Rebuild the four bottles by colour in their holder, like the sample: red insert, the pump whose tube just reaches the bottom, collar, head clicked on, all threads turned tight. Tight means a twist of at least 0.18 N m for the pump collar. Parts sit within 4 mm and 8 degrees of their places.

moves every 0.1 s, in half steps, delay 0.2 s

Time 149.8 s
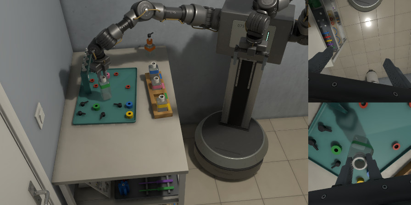C544 R419784590500600500556500583028e476700623 L595725538500600500594500467110e657646576

R615486491500512500500
R619488492500512498500
R621488492500512498500
R624488490502514498500
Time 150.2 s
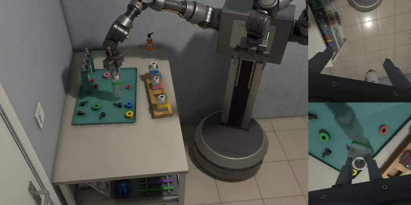C544 R443779588499600499563501578028e477689640 L596725539500600500594500467110e657646576

R624490490500514498500
R624490490500514498500e503490506
R619490492500512498500e507488495
R613492491500512498500e510484483
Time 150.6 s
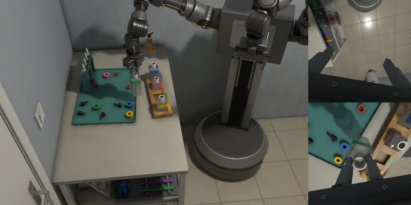C544 R466777587499600500570501572028e478686644 L596725538500600500594500467110e657646576

R599498492500512498500
R565514494
R534530497500504496500
R512524499
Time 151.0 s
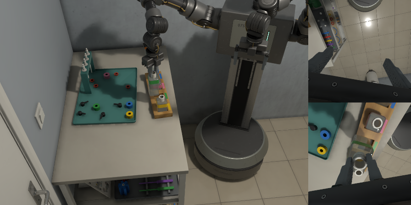C544 R492775585498600499576501565028e480683641 L596725539500600500594500467110e657645576

R504510500
hold
hold
hold
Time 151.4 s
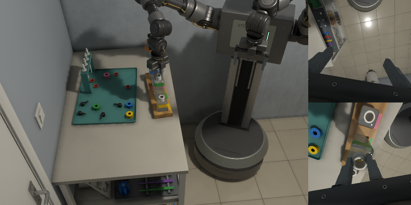C544 R494779585500600500577500564028e479684639 L595725538500600500594500467110e657645576

hold
R498518500
R498536502502500500500
R500540502
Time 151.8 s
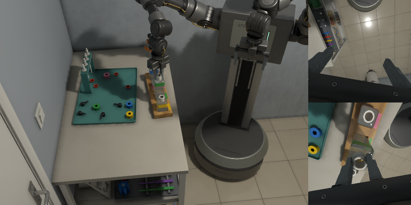C544 R495780585500600500577500564028e479685639 L596725538500600500594500467110e657645576

R500536500
R502522500
hold
hold
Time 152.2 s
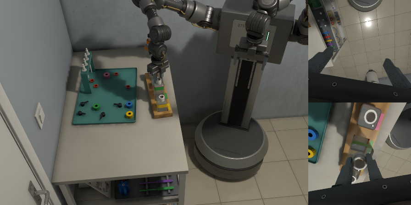C544 R494788585500600501577499564028e478688636 L596725538500600500594500467110e657645576

hold
R500502500500500500517
hold
hold
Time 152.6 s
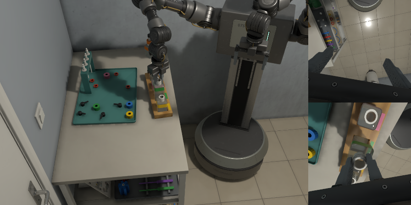C544 R494788585500600501577500564028e478688636 L596725539500600500594500467110e657645576

R500500500
R500494500
R498472502
R493452505
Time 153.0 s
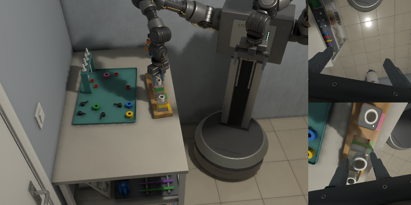C544 R494788585500600501577500564045e478688636 L596725539500600500594500467110e657645576

R476460522500498500500
R453484544500494500500
R430510561500490500500
R412530574500490500500
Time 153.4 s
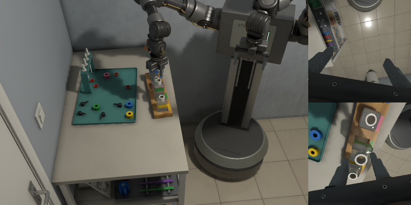C544 R491781588500600500576500565045e477686645 L596725538500600500594500467110e657645576

R408538577500490500500e482550583
R408538579500488500500e495528572
R410536577502488502500e497526568
R410536577502488502500e496536560
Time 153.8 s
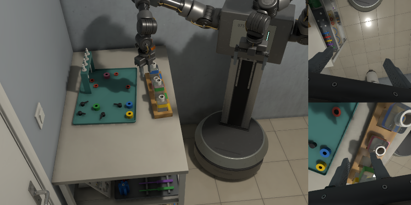C544 R472787604501600500571500571045e473696663 L595725539500600500594500467110e657646576

R410538579502488502500e501520546
R405538581502490502500e505508535
R406536579500490502500
R408536579500488502500
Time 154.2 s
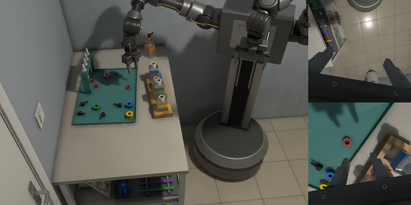C544 R452795620501600500564499577045e473701673 L596725539500600500594500467110e657646576

R412534576502488502500
R419534568502490502500
R443542549
R469542525500498504500
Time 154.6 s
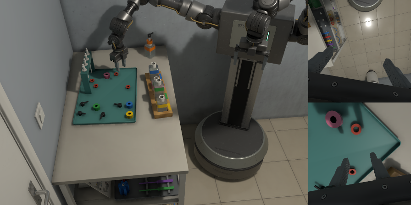C544 R433803637501600500557499582045e472706675 L596725539500600500594500467110e657646576

R487528511
hold
hold
hold
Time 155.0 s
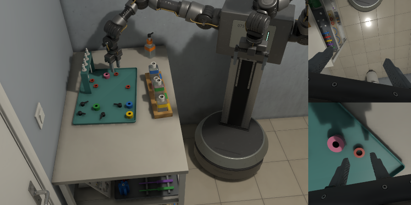C544 R427811642500600500555500583045e471711675 L595725539500600500594500467110e657646576

hold
hold
R498500498
hold
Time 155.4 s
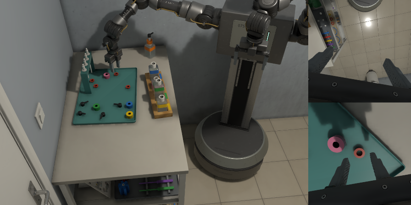C544 R427810642500600500556500583045e471711676 L596725539500600500594500467110e657646576

hold
hold
R502518500
R502536500
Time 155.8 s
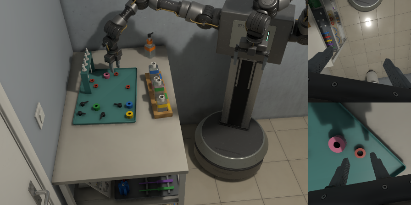C544 R427810642500600500556500583045e471711675 L596725539500600500594500467110e657646576

R500542500
R498534500
R500520500
hold
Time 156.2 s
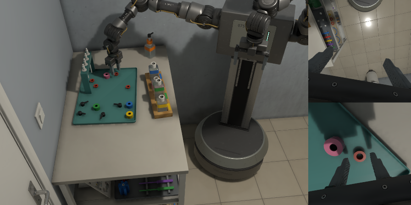C544 R427817642500600500556500583045e470717675 L596725539500600500594500467110e657646576

hold
hold
R500500498500500500460
R500500498500500500460
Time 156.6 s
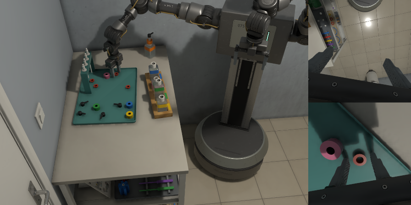C544 R427819642500600500556500583045e470718675 L596725539500600500594500467110e657646576

R500500500500500500460
R502498500500500500460
R502498500500500500472
hold
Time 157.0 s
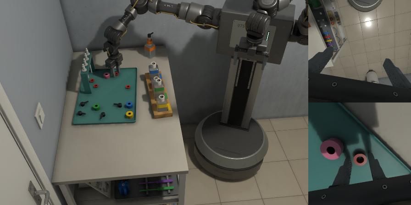C544 R427819641500600500556500583028e470718675 L596725539500600500594500467110e657646576

R500496500
R506472499
R519444496
R552432487
